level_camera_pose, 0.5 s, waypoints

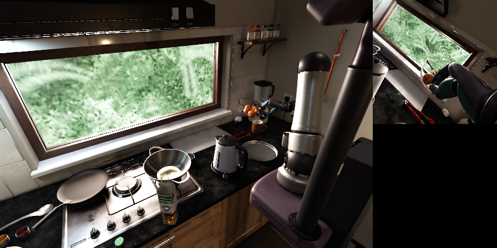R 426 463 993, -53 75 40, -60 -66 45, 0, tips 18 41 123, 19 56 124, 4 50 124, -13 49 119, -27 58 108. Base. Camera 790, -2 46 89, 100 5 0
R607616498447575540440434545000t500500500i500500500m500500500r500500500l500500500 B500500500

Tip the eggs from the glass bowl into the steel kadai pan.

R574613484437574524431433527000t494535479i501479490m500493496r501494496
